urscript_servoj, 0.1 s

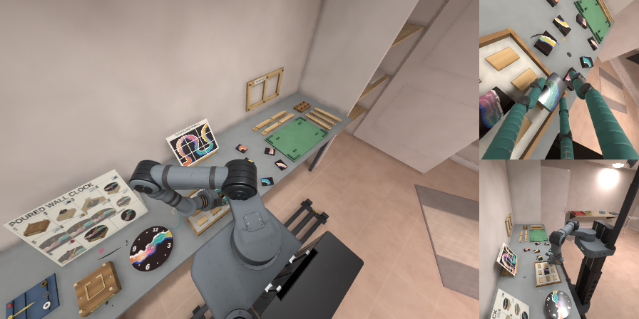R joints 23 -69 84 120 123 -44 131, 376 -126 81, 5 -77 -63, 4 -63 77, 60. Torso joints 974. Base. Head -41 52. Camera -3 120 952, 47 -41 -78, -65 -76 0
servoj([0.4001, -1.2064, 1.4702, 2.0891, 2.1404, -0.7611, 2.2782])
rq_move(135)
set_torso([0.974])
set_base([0.000, 0.000, 0.0000])
set_head([-0.7137, 0.9006])

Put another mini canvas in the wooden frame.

servoj([0.3740, -1.1563, 1.5009, 2.0465, 2.1820, -0.7459, 2.2589])
rq_move(141)
set_base([0.000, 0.000, -0.0001])
set_head([-0.7111, 0.9011])
